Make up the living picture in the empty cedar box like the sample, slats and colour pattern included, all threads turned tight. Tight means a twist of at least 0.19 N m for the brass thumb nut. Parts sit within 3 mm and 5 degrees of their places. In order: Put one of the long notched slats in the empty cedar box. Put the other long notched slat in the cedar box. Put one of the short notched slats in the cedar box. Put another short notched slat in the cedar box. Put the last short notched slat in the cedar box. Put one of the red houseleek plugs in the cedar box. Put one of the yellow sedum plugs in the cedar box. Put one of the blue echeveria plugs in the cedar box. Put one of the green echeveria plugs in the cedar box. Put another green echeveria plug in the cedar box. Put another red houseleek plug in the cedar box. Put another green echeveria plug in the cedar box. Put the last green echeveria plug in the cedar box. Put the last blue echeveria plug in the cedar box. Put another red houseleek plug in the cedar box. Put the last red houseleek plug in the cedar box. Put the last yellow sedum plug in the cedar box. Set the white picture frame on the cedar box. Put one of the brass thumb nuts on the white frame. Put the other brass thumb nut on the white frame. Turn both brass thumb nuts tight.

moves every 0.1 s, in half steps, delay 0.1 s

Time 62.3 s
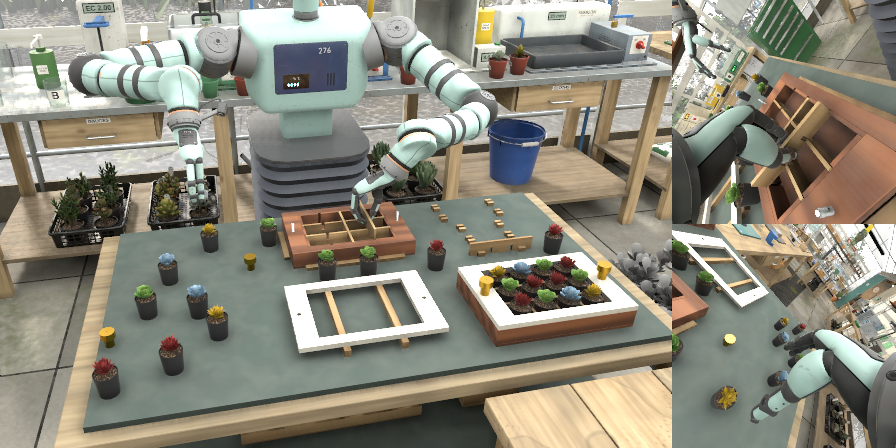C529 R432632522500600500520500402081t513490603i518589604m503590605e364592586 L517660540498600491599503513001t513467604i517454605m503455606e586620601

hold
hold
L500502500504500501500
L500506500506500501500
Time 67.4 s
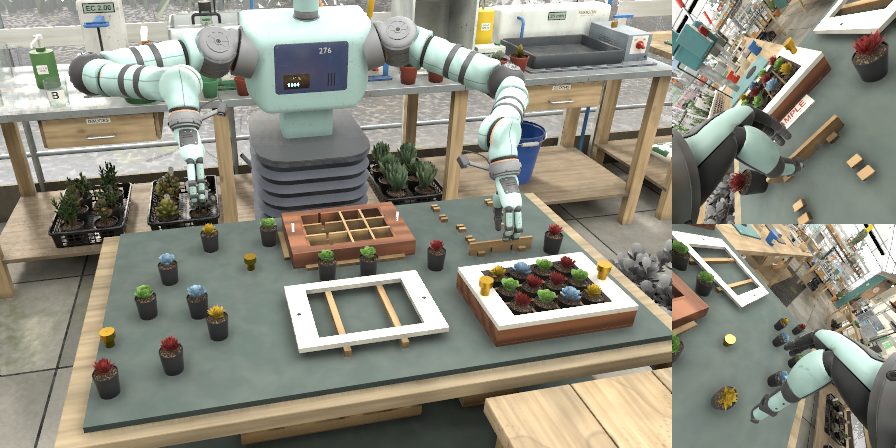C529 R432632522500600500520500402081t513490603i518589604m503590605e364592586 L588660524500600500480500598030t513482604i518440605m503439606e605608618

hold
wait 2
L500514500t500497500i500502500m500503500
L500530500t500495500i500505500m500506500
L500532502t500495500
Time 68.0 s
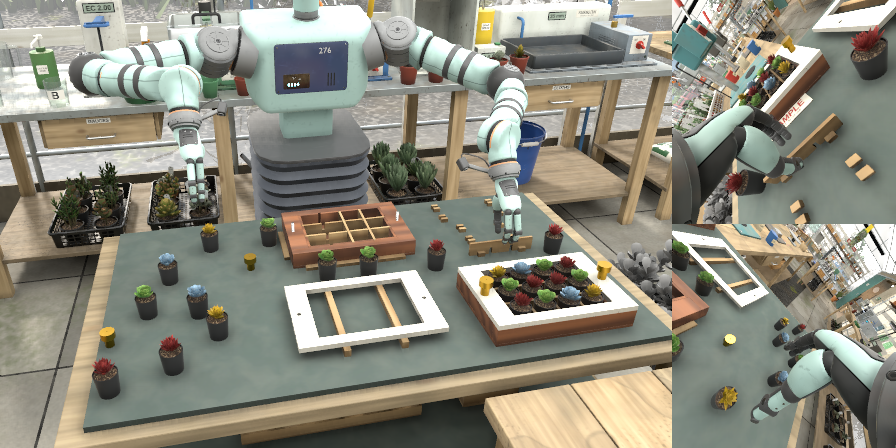C529 R432632522500600500520500402081t513490603i518589604m503590605e364592586 L588662524500600500480500598028t513481604i518441605m503441606e605609618

L500526502t500496500i500505500m500506500
L500512502500498500500t500496500i500505500m500506500
L500502502t500496500i500505500m500506500
Lt500496500i500505500m500506500
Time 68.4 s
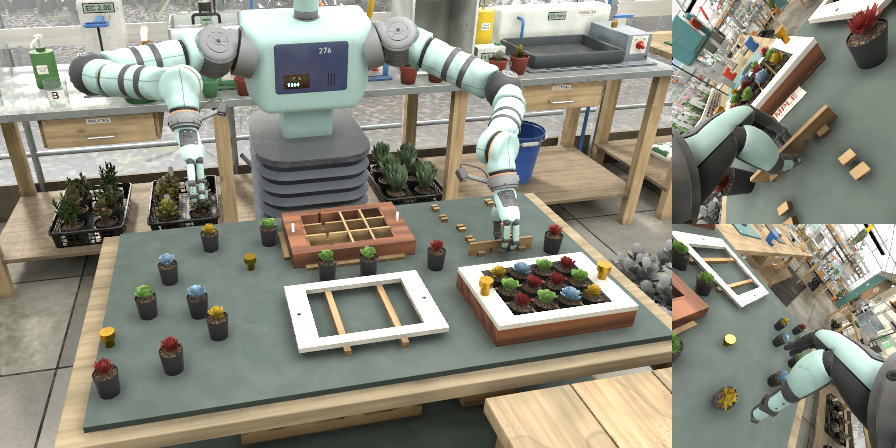C529 R432632522500600500520500402081t513490603i518589604m503590605e364592586 L588667524500600500479500598017t513476604i518446605m503447606e604612617

Lt500496500i500505500m500506500
Lt500496500i500505500m500506499
Lt500496500i500505500m500506499
Lt500496500i500506500m500502500
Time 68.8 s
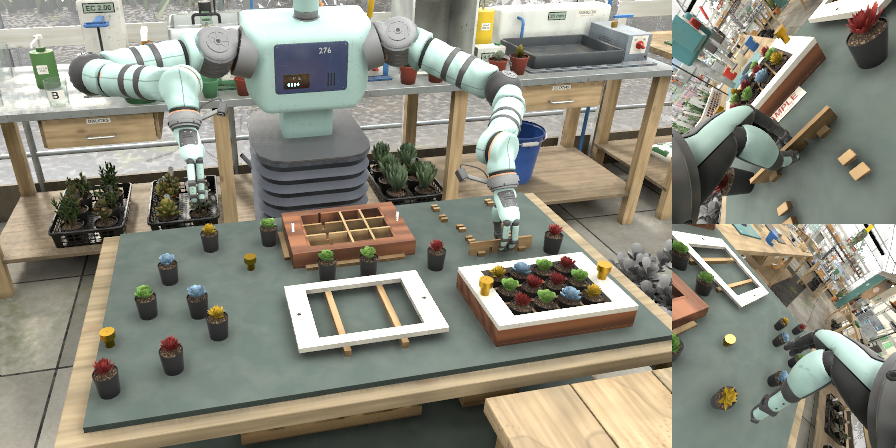C529 R432632522500600500520500402081t513490603i518589604m503590605e364592586 L588667524500600500479500598005t513471605i518453606m503455606e604612617

L499494504t500498499i500501499m500501499
L499480504t500494498i500503498m501503498
L500462502t501490496i500505497m501505497
L500436502
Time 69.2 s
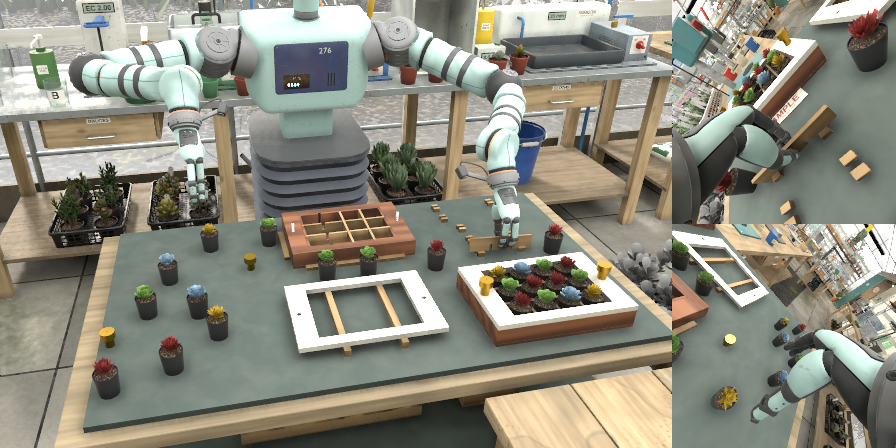C529 R432632522500600500520500402081t513490603i518589604m503590605e364592586 L587665524500600500479500598002t513470604i518455605m504455605e604612617

L497418504500502500500t501490497i499506498
L478412506500512500500
L451418509500524500500
L416448512500540500500
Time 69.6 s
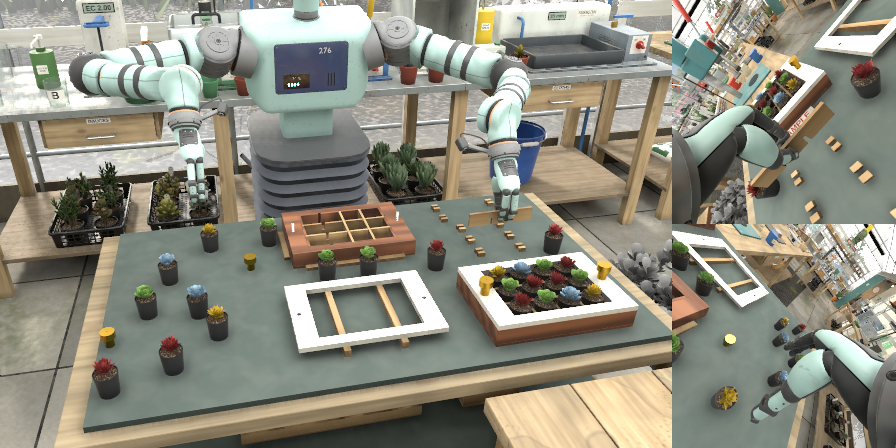C529 R432632522500600500520500402081t513490603i518589604m503590605e364592586 L585650524500600500483500599001t513469604i517455605m504456605e606604618

L387480514502554500500
L376496516502560500500
L374500518500562502500
L372500519500562502500
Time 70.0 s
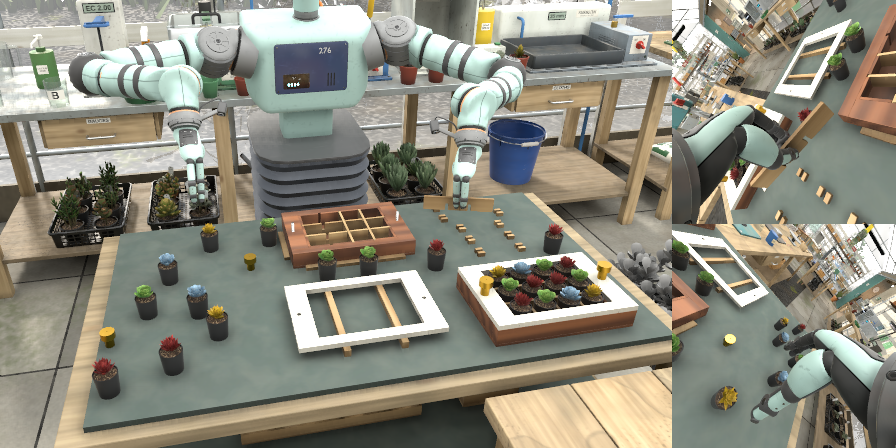C529 R432632522500600500520500402081t513490603i518589604m503590605e364592586 L560644527501600500525500597001t513469604i517455605m504456605e604603614

L372500519500562502500
L374500518502562502500
L374500518502562500500
L374500518500562500500
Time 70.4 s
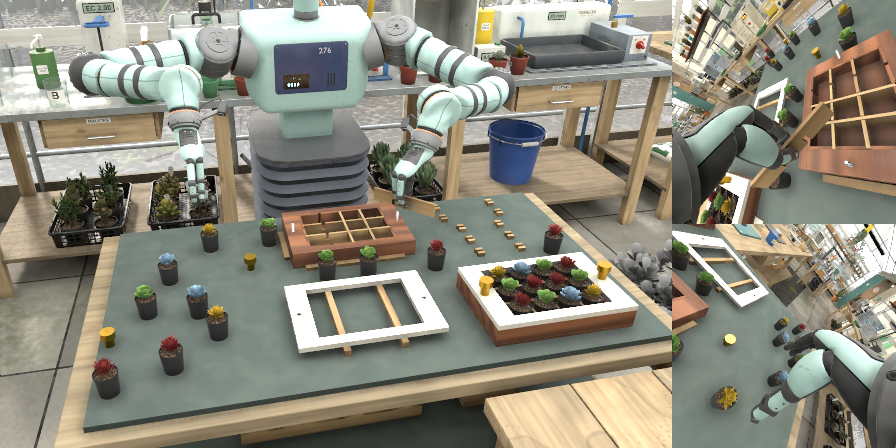C529 R432632522500600500520500402081t513490603i518589604m503590605e364592586 L532645530500600501567499575001t513469604i517455605m504456605e596607604

L374500518500562502500
L376500518500560502500
L384506518500556502500
L415528516500542502500
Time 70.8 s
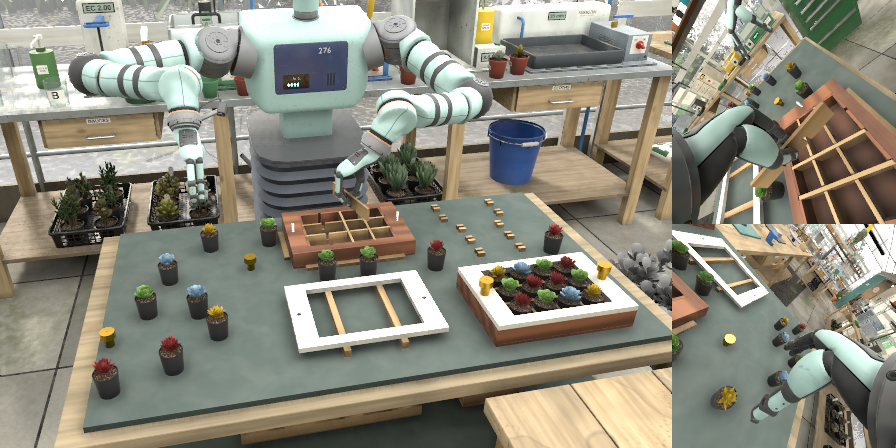C529 R432632522500600500520500402081t513490603i518589604m503590605e364592586 L504645533501600500593499537001t513469604i517455605m504456605e580610592

L451548511500524502500
L480546506500510500500
L497532504
L504516503
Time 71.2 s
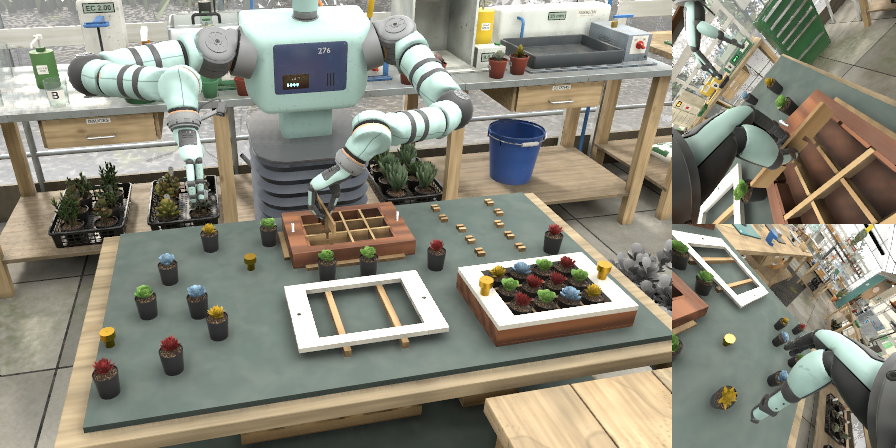C529 R432632522500600500520500402081t513490603i518589604m503590605e364592586 L494654534500600501598499521001t513469604i517455605m504456605e569615588

hold
hold
hold
hold
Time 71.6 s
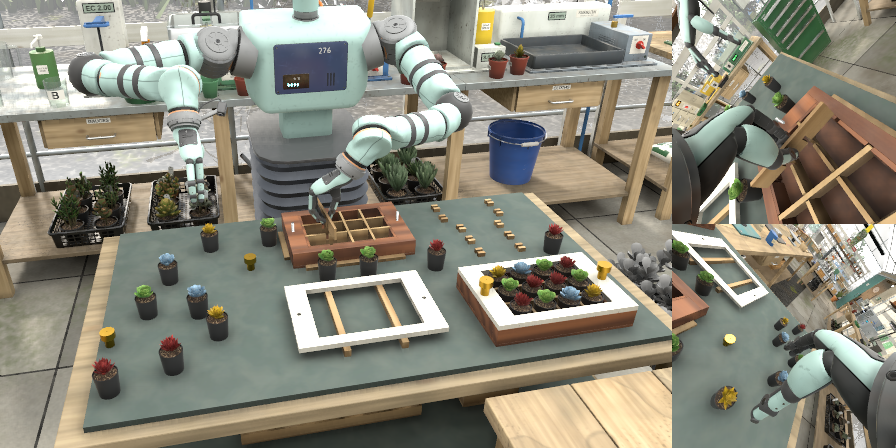C529 R432632522500600500520500402081t513490603i518589604m503590605e364592586 L494656535501600501598499521001t513469604i517455605m504456605e568617589

hold
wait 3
L502500502499508504500
L501504504499512506500
L501504504501510506500
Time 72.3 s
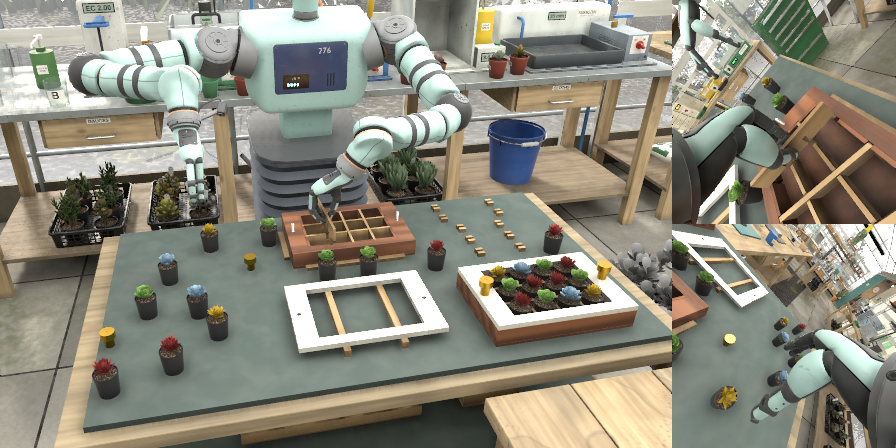C529 R432632522500600500520500402081t513490603i518589604m503590605e364592586 L494657534499600500598501517001t513469604i517455605m504456605e568617589

L501502504501508504500
L502502502
L500502502502502500500
L500500502
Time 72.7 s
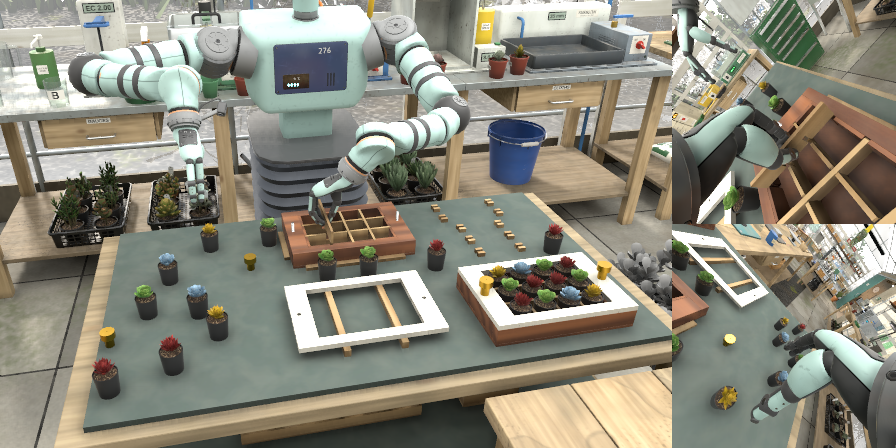C529 R432632522500600500520500402081t513490603i518589604m503590605e364592586 L494658535496600501599503513001t513469604i517455605m504456605e567619589

L500498502
L504498503
L505500503
L504500501498500500500
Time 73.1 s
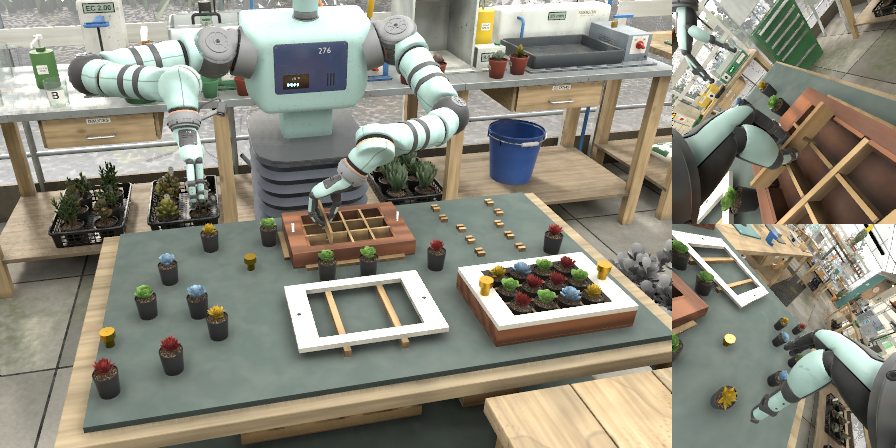C529 R432632522500600500520500402081t513490603i518589604m503590605e364592586 L494658535496600502599503512001t513469604i517455605m504456605e567619589

L500500498494500499500
L498500500
L499500504496500499500
L503500505
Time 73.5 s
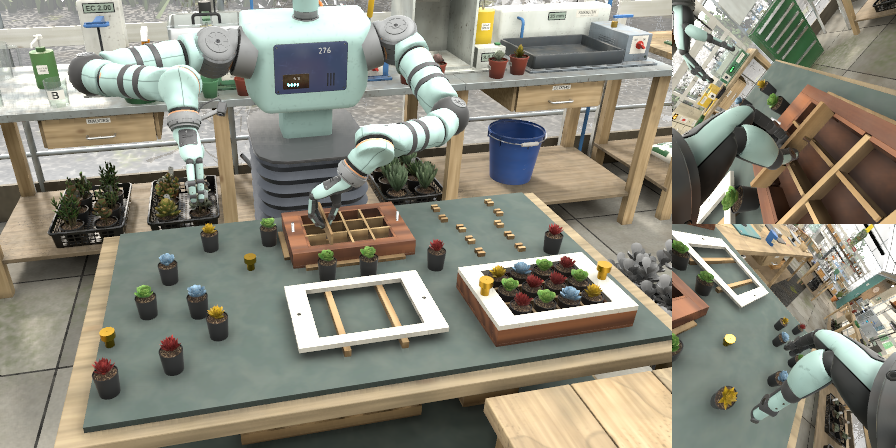C529 R432632522500600500520500402081t513490603i518589604m503590605e364592586 L494659534497600500599503512001t514469604i517455605m504456605e567620589

L505500503498500500500
L504498503
L501498504
hold
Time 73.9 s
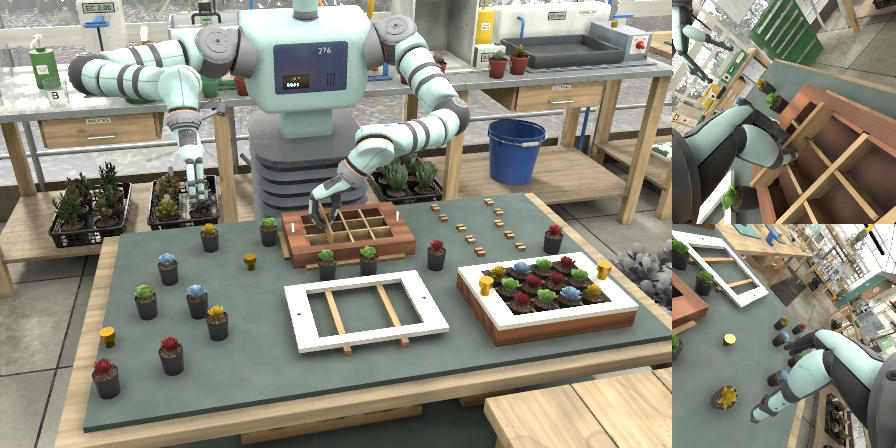C529 R432632522500600500520500402081t513490603i518589604m503590605e364592586 L494660534497600498599503512001t514469604i517455605m504456605e567620590

Lt499491497m500505498
hold
hold
L502502502
L502508502
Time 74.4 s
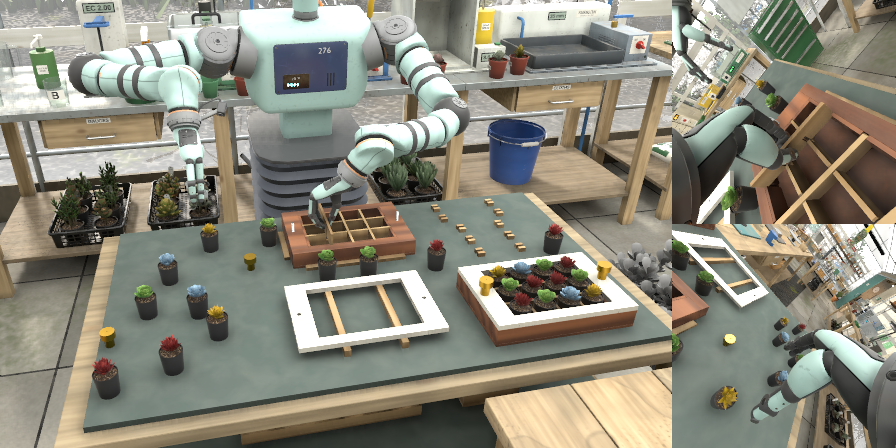C529 R432632522500600500520500402081t513490603i518589604m503590605e364592586 L494660535497600498599503512000t513469604i517455605m504456605e567620590

L502510502
L502508502
L502504502
L500502502
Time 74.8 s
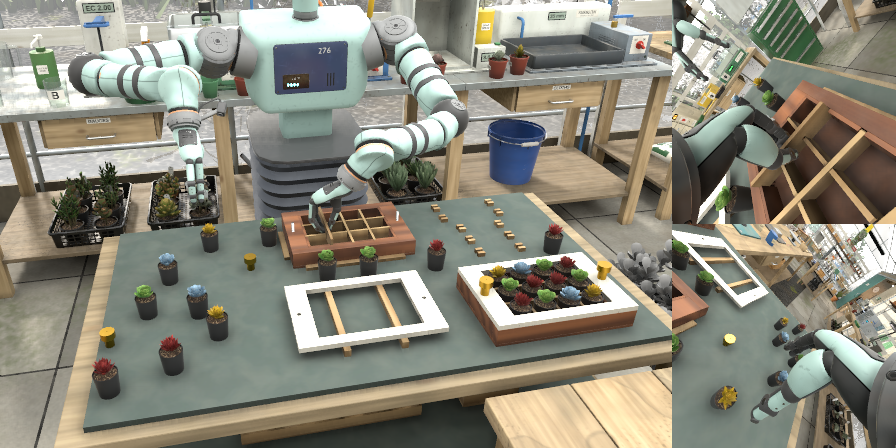C529 R432632522500600500520500402081t513490603i518589604m503590605e364592586 L494662534497600498599503512000t513469604i517455605m504456605e567621590

L501502504
L503502505
L501504504
L502508502
